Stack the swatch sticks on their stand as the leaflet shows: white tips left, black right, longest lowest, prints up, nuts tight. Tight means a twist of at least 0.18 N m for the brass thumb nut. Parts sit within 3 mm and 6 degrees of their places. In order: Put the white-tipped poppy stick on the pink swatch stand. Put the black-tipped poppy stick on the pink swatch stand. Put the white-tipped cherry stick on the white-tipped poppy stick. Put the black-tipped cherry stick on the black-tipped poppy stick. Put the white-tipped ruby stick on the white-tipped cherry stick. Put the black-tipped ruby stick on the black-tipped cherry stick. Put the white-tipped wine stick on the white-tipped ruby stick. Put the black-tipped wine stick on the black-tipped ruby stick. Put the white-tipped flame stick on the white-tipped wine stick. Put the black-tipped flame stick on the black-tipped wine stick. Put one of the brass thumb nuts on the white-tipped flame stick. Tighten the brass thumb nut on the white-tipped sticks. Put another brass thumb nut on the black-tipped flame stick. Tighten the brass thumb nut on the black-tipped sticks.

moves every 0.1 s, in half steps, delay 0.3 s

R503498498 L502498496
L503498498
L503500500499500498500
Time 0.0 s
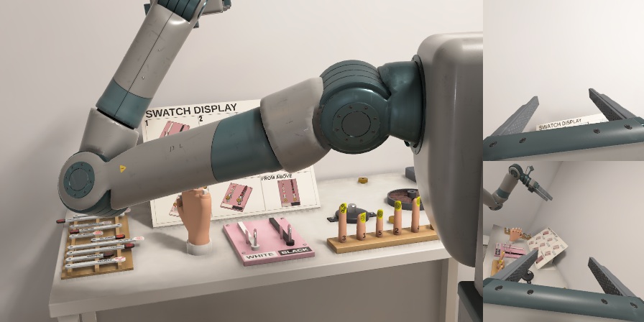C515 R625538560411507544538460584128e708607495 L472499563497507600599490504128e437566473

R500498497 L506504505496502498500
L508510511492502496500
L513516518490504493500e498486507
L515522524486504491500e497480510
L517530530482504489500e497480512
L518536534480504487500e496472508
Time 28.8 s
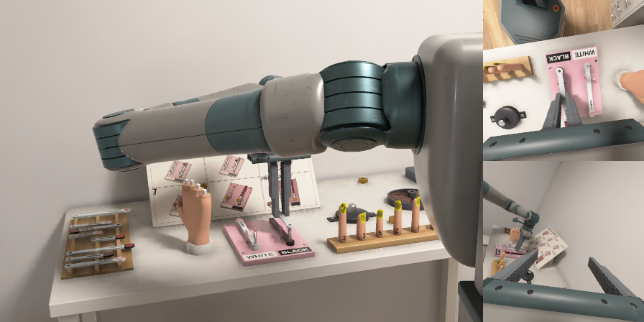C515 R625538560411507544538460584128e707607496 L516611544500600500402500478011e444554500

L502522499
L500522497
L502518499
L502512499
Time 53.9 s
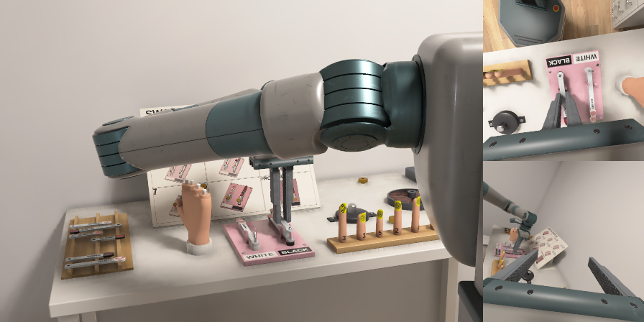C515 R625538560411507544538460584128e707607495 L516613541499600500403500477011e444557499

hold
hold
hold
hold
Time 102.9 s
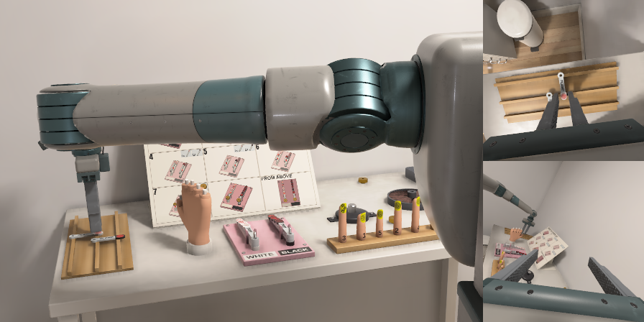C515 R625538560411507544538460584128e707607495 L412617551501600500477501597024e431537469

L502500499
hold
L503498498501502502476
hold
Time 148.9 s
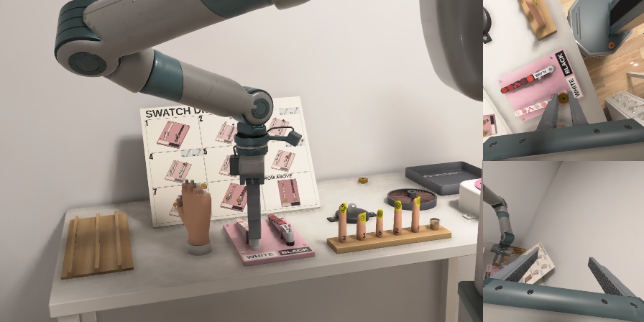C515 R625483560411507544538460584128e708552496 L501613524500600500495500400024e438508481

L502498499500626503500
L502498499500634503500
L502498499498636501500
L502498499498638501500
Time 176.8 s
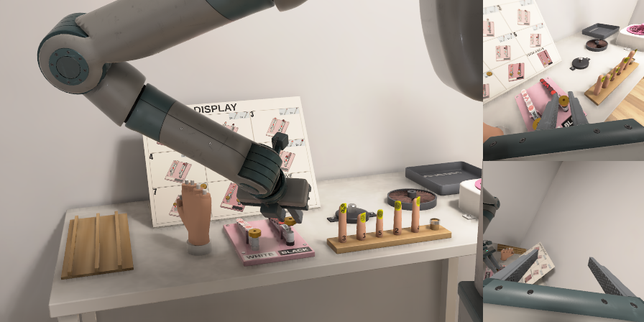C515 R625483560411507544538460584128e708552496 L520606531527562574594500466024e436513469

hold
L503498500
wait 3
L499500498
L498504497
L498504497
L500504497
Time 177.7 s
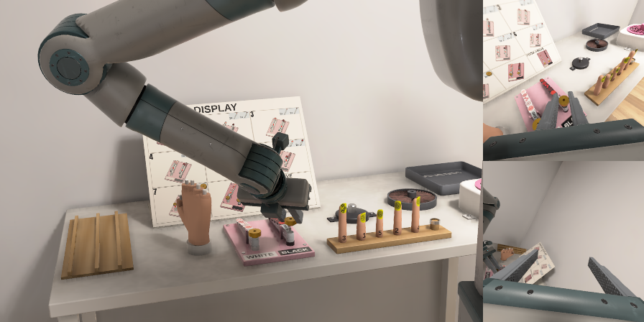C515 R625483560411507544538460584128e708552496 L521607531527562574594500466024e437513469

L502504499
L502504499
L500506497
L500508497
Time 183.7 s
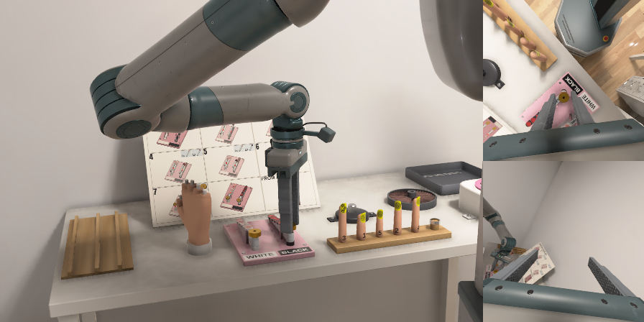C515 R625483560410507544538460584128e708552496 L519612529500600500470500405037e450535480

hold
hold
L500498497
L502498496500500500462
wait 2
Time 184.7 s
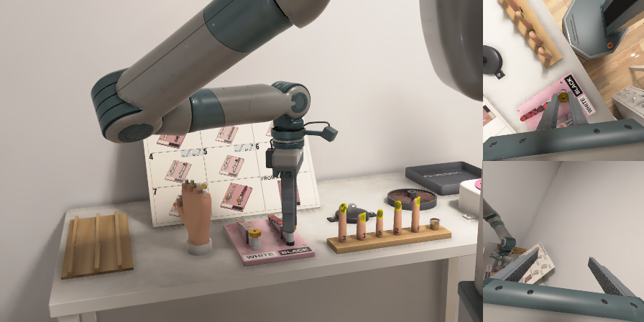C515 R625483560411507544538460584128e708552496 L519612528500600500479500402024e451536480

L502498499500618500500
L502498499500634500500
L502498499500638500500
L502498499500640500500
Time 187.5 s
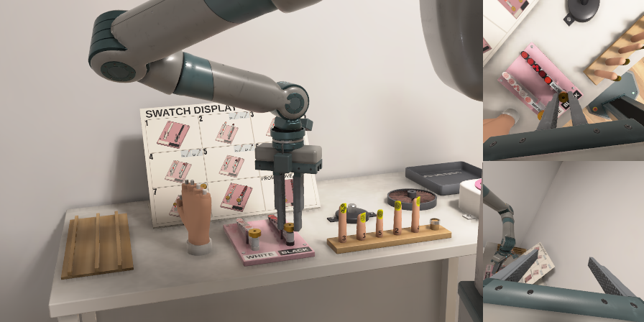C515 R625483560411507544538460584128e708552495 L519612528500600500592500460023e447513497

L503498500500500500510
hold
hold
hold
L500498497500480500500
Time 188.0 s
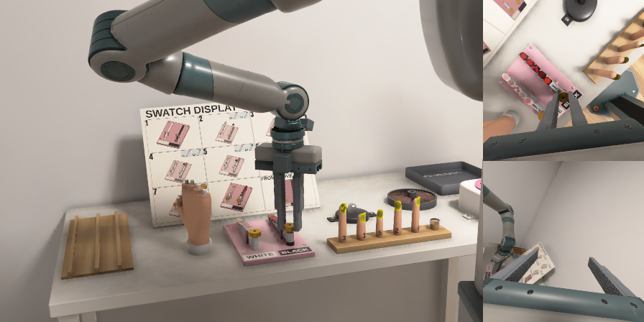C515 R625483560411507544538460584128e708552496 L519612528500600500591500459024e447513497

L500498497500440500500
L500498497500402500500
L500498497500378500500
L500498497501370502500
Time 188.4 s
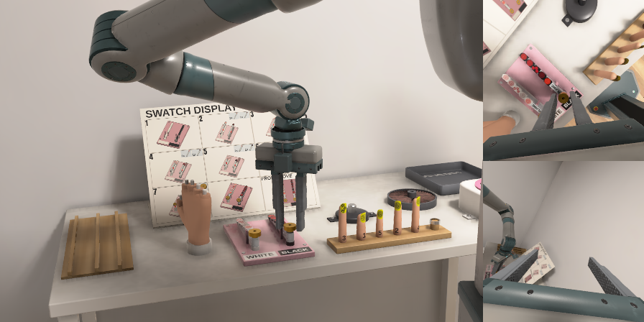C515 R625483560411507544538460584128e708552495 L519612529500600500593500464033e447513497

L500498497501368502500
L500498497500368500500e501514492
L502498499500368500500
L500498500500368500500
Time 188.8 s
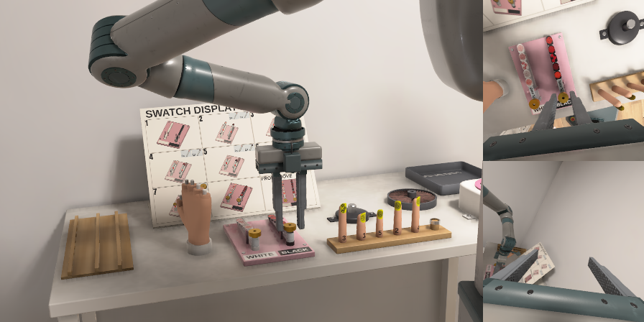C515 R625483560411507544538460584128e708552495 L519612528500600500598500522033e447515495

L502498499500366500500
L500498497500366500500
L500498497500366500500
L500498497500368500500
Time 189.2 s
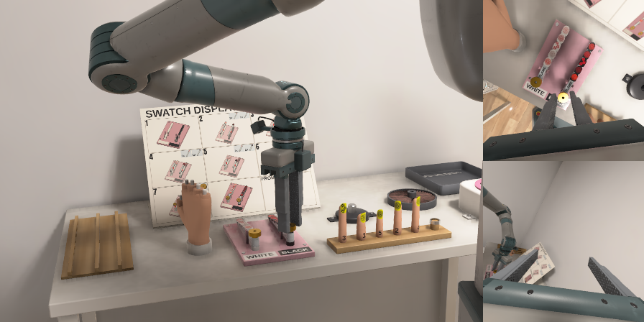C515 R625483560411507544538460584128e708552496 L519612529500600500555500584033e447518493

L502500499500368500500
L502500499500368500500
L500500497500368500500
L500498497500366500500e504518489
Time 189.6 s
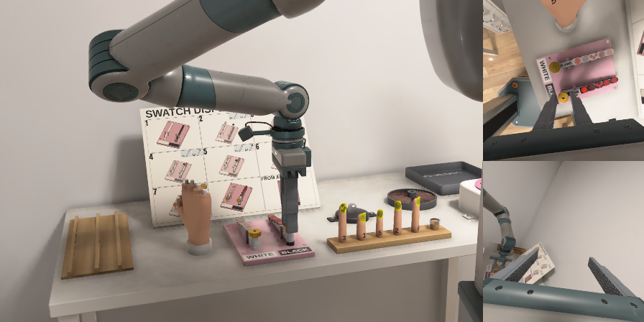C515 R625483560411507544538460584128e708552496 L519612528500600500480500598033e447521490

L500498497500366500500
L500498497500366500500
L500498497500368500500
L502498499500368500500
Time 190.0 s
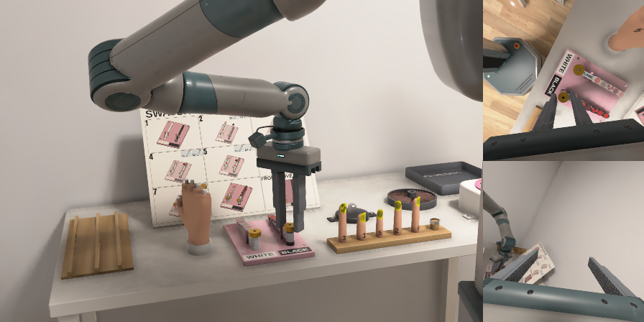C515 R625483560411507544538460584128e708552496 L519612528500600500417500556033e447525488

L502498499500368500500
L502498499500366500500
L500498497500366500500
L500498497500368500500e510526483
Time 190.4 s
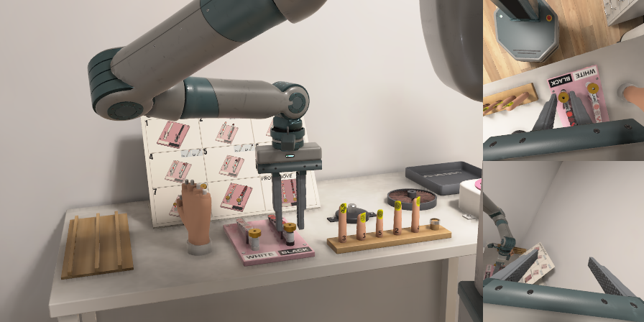C515 R625483560411507544538460584128e708552496 L519612528500600500402500483033e448528485

L500498497500368500500
L499498498500386500500
L502500499500426500500
hold
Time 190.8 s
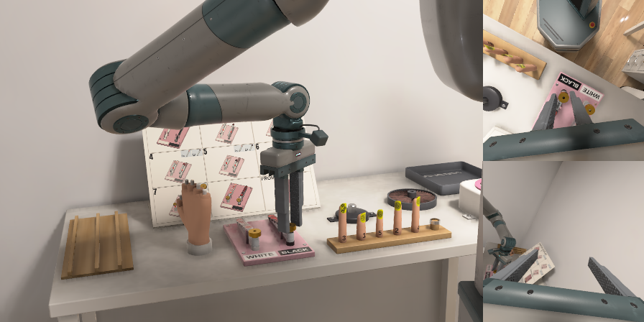C515 R625483560411507544538460584128e708552496 L519612528500600500442500419033e449533482

L502498499
L500498497501498502467
hold
hold
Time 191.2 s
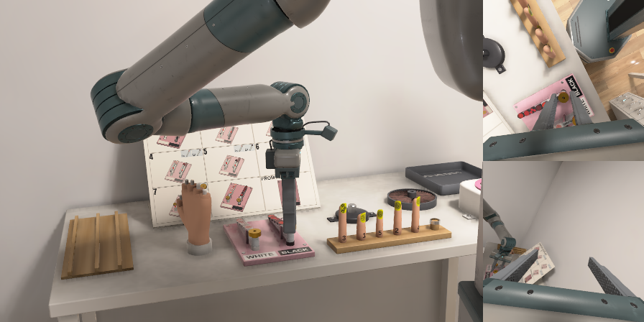C515 R625483560411507544538460584128e708552496 L519612528500600500489500401033e451536479

hold
L502498499500520500500
L502498499500562500500
L502498499500604500500
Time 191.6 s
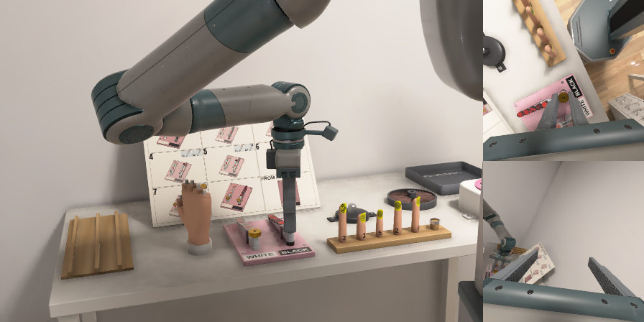C515 R625483560411507544538460584128e708552496 L519612528500600500490500401025e451536479

L502498499500628500500
L502498499500636500500
L502498499500638500500
L502498499500638500500
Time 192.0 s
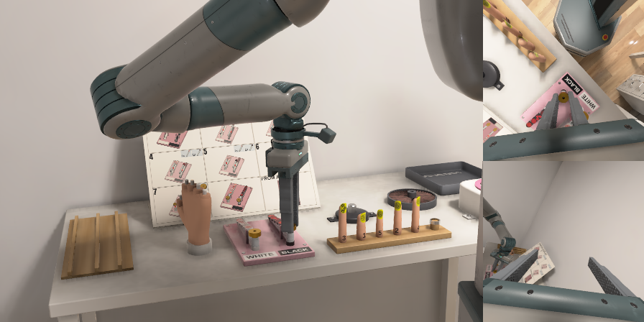C515 R625483560411507544538460584128e708552496 L519612528500600500453500412025e450535481

L502498499500638500500
L502498499500638500500
L502498499500640500500e495472524
L502498499500640500500
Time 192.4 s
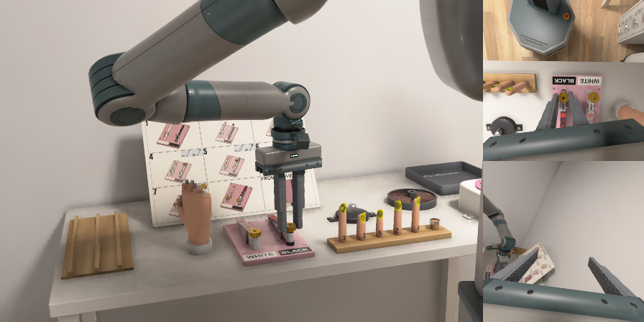C515 R625483560411507544538460584128e708552496 L519612528500600500404500472025e448530484

L502498499500640500500
L502498499500638500500
L502498499500638500500
L502498499500638500500
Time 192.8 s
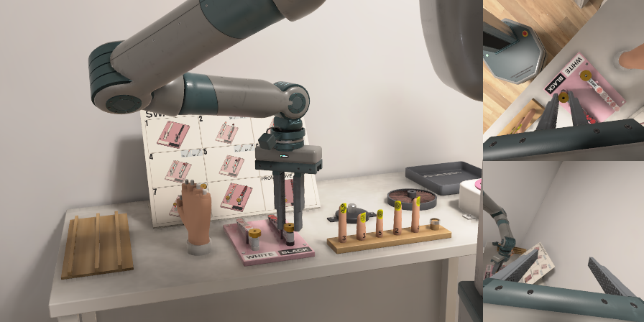C515 R625483560411507544538460584128e708552495 L519612528500600500413500550025e447525488

L502498499500640500500
L502498499500640500500
L502498499502640499500
L502498499500638500500e500478520
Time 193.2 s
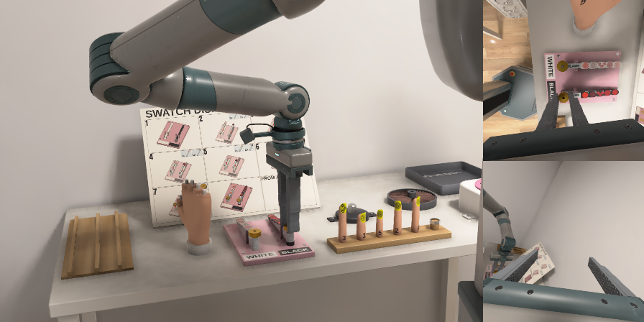C515 R625483560411507544538460584128e708552496 L519612528500600500476500597025e447522490

L502498499500638500500
L502498499500638500500
L502498499500640500500
L502498499500640500500
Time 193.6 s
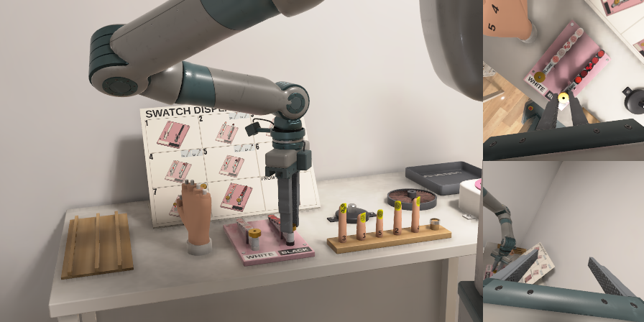C515 R625483560411507544538460584128e708552495 L519612528500600500562500578025e447517494

L502498499500640500500
L502498499500638500500
L502498499500638500500
L502498499500618500500
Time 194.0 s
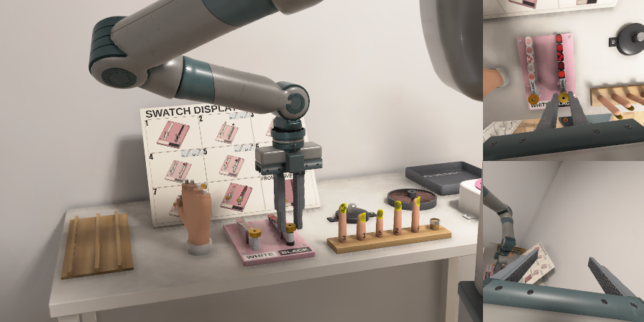C515 R625483560411507544538460584128e708552495 L519612528500600500598500519025e447515496

L502498499500576500500
hold
L502498499500512500500
hold
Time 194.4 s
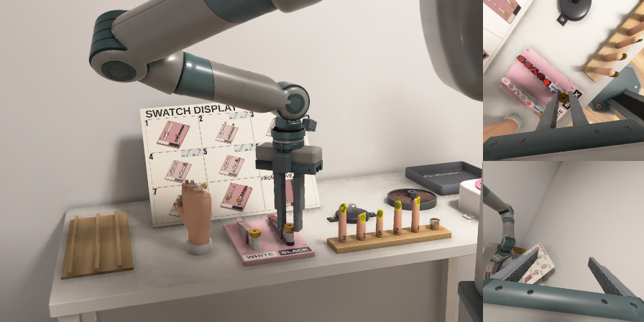C515 R625483560411507544538460584128e708552495 L519612528500600500585500447025e447513498

hold
L502498499502500499510
L502498499502500499508
hold
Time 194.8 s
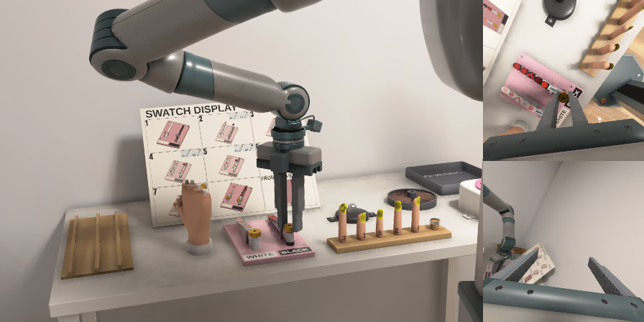C515 R625483560411507544538460584128e708552496 L519612528500600500580500440025e447512498

hold
L500498497500496500500
L500498497500460500500
L500498497500416500500
L500498497500382500500e501512494
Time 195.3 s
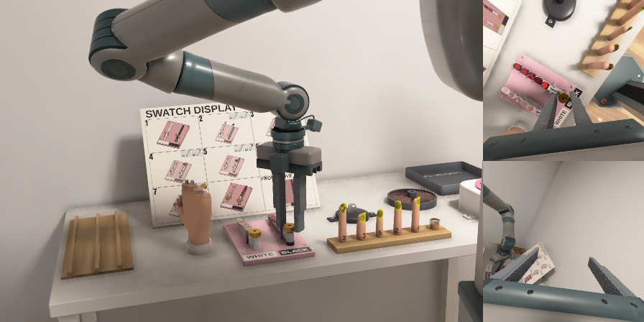C515 R625483560411507544538460584128e708552495 L519612529500600500580500440033e447512498

L500498497500368500500
L500498497500364500500
L502498499500362500500
L500498497500360500500
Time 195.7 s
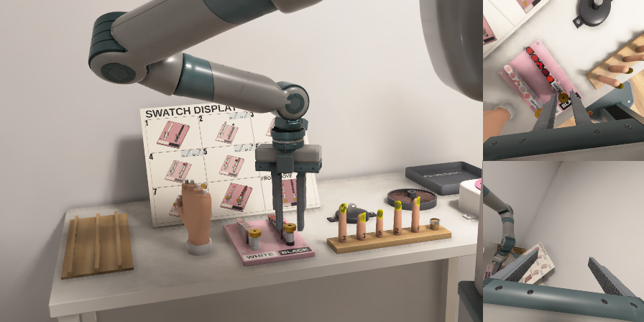C515 R625483560411507544538460584128e708552496 L519612528500600500598500483033e447514497

L502498499500360500500
L502498499500362500500
L500500497500362500500
L500500497500362500500
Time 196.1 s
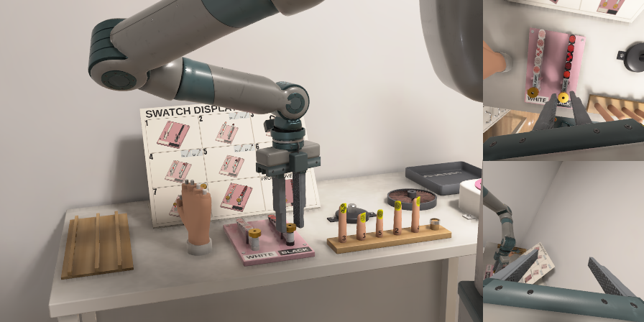C515 R625483560411507544538460584128e708553496 L519612528500600500581500559033e447516495

L500498497500362500500
L502498499500362500500e503516490
L502498499500360500500
L502498499500360500500
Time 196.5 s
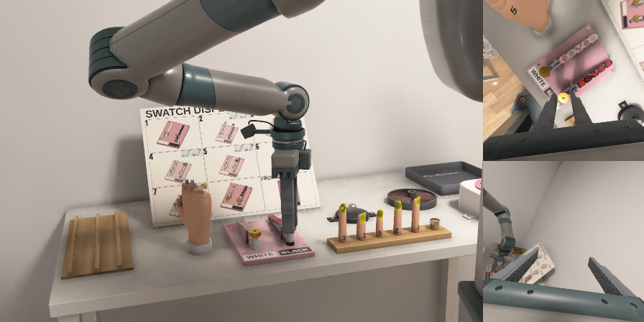C515 R625483560411507544538460584128e708553496 L519612528500600500514500599033e447520492

L500498497500360500500
L500498497500362500500
L500498497500362500500
L500498497500362500500
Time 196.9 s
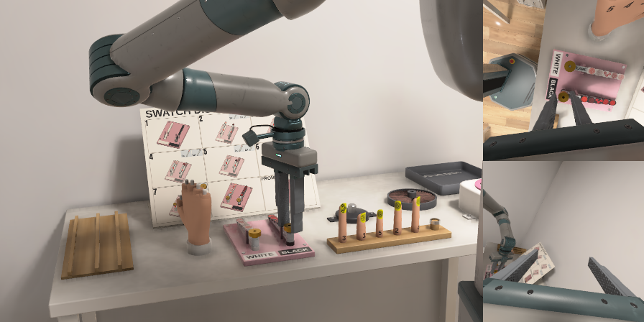C515 R625483560411507544538460584128e708552496 L520612529500600500437500578033e447522490

L500500497500362500500
L502500499500362500500
L502498499500362500500e508524487
L500498500500360500500
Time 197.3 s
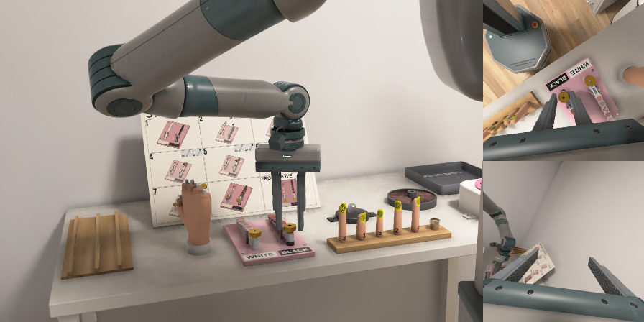C515 R625483560411507544538460584128e708552496 L519612528500600500400500509033e448526486

L499498498500360500500
L500498497500362500500
L502498499500366500500
L500498497500402500500
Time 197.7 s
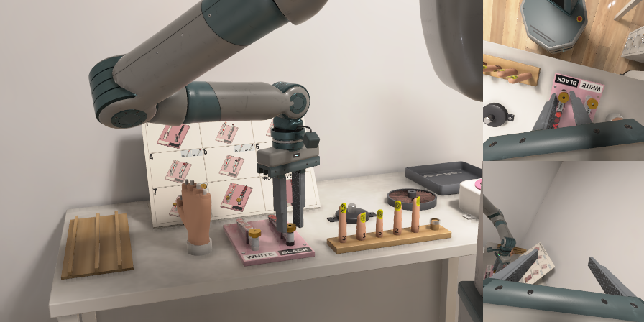C515 R625483560411507544538460584128e708552496 L519612529500600500425500434033e449531484

hold
L500500497501480502500
L502498499501494502467
hold
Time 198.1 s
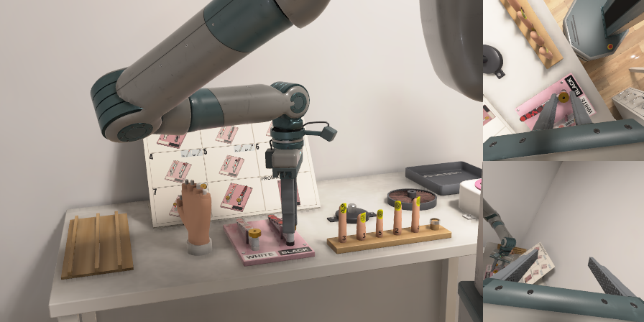C515 R625483560411507544538460584128e708552496 L519612528500600500484500401033e450536480

hold
hold
L502498499500506500500
L502498499500542500500
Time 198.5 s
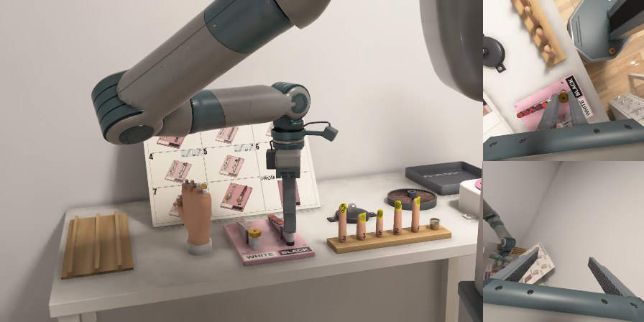C515 R625483560411507544538460584128e708552496 L519612528500600500489500401023e451537479

L502498499500584500500
L502498499500618500500
L502498499500632500500
L502498499500636500500
L502498499500638500500e492466526
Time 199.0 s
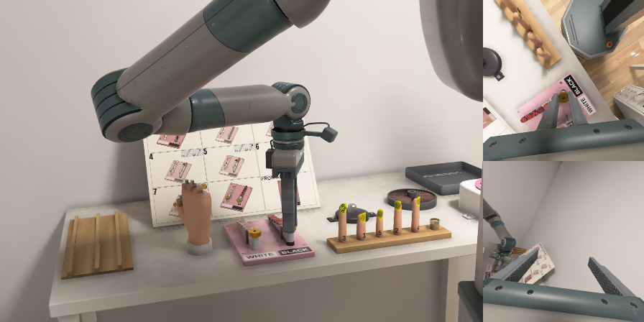C515 R625483560411507544538460584128e708552496 L519612528500600500469500405023e450535480

L502498499500640500500
L502498499500640500500
L502498499500638500500
L502498499500638500500
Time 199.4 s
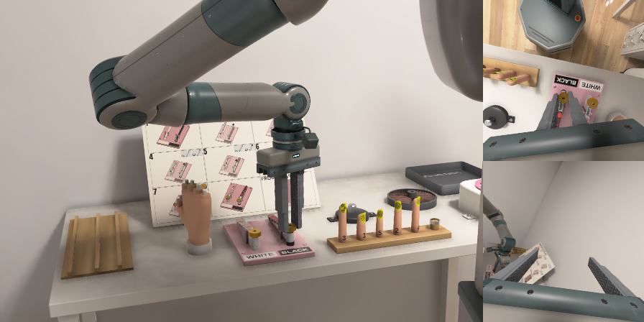C515 R625483560411507544538460584128e708552496 L519612528500600500411500454023e449530484

L502498499500638500500
L502498499500640500500
L502498499500640500500
L502498499500640500500
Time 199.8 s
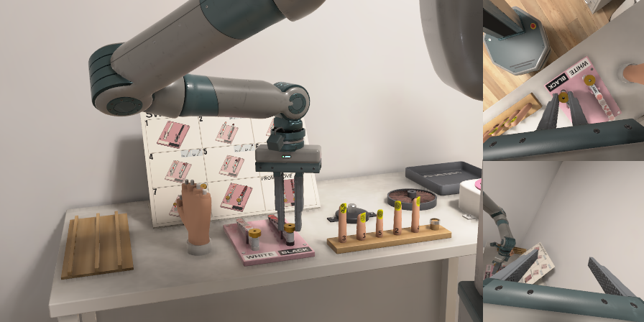C515 R625483560411507544538460584128e708552495 L519612528500600500405500532023e448525487

L502498499500638500500
L502498499500638500500
L502498499500638500500
L502498499500640500500e500478520
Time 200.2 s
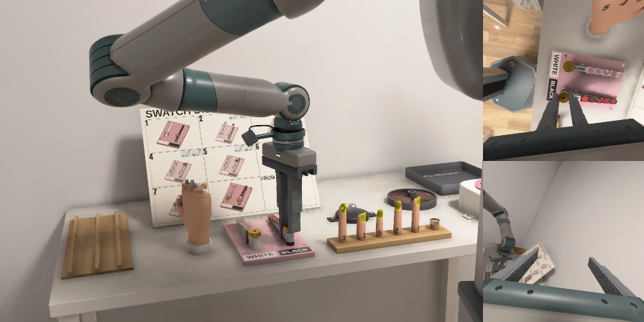C515 R625483560411507544538460584128e708552495 L519612528500600500458500591023e447522490

L502498499500640500500
L502498499500640500500
L502498499500638500500
L502498499500638500500
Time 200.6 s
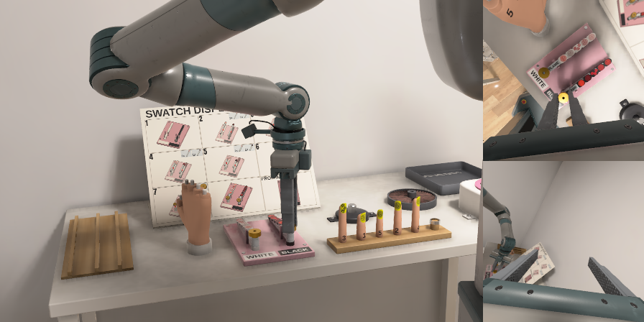C515 R625483560411507544538460584128e708552495 L519612528500600500537500593023e447519493

L502498499500638500500
L502498499500640500500
L502498499500640500500
L502498499500634500500
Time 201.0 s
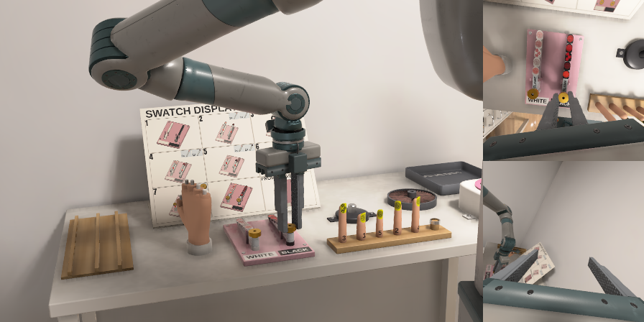C515 R625483560411507544538460584128e708552495 L519612528500600500593500538023e447516495

L502498499500598500500
L502498499500556500500
hold
hold
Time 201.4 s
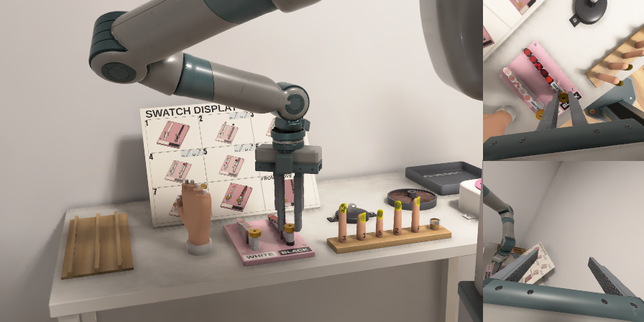C515 R625483560411507544538460584128e708552495 L519612528500600500591500459023e447513497

hold
hold
L502498499500500500510
hold
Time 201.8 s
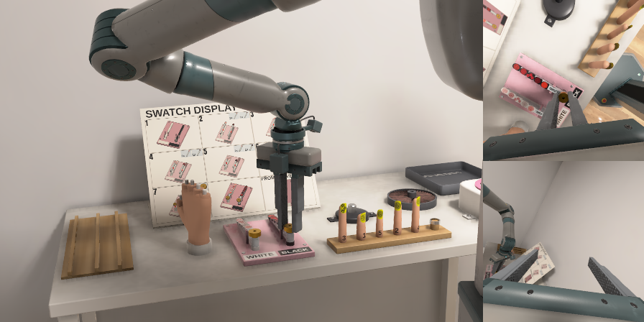C515 R625483560411507544538460584128e708552495 L519612528500600500579500439023e447512498

hold
L500498497
L500498497500478500500
L500498497500436500500
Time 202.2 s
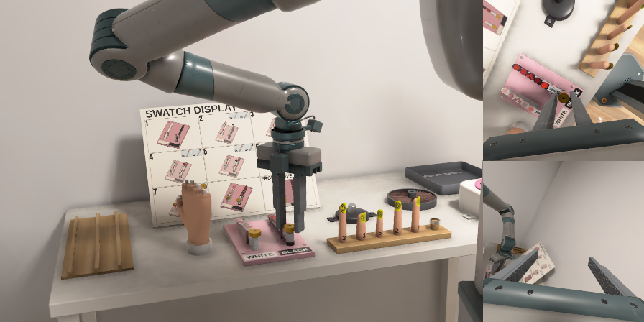C515 R625483560411507544538460584128e708552495 L519612529500600500579500438033e447512498

L500498497500396500500e499508496
L500498497500374500500
L500498497500364500500
L500498497500362500500
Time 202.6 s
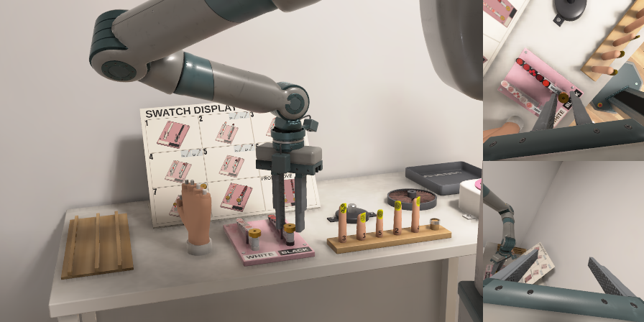C515 R625483560411507544538460584128e708552495 L519612529500600500590500456033e447513498

L502498499501360502500
L500498497501362502500
L500498497500362500500
L502498499500362500500
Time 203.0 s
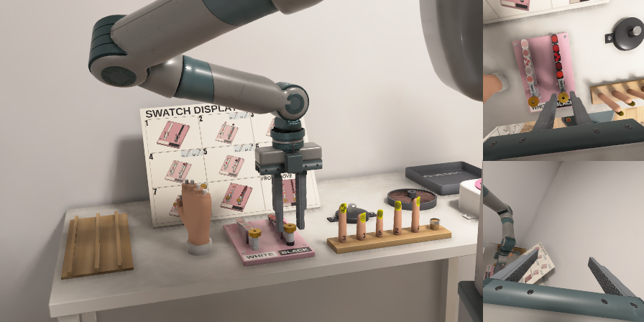C515 R625483560411507544538460584128e708552496 L519612528500600500595500532033e447515496

L502498499500360500500
L502500499500360500500
L500500497500360500500
L500498497500362500500e504518489
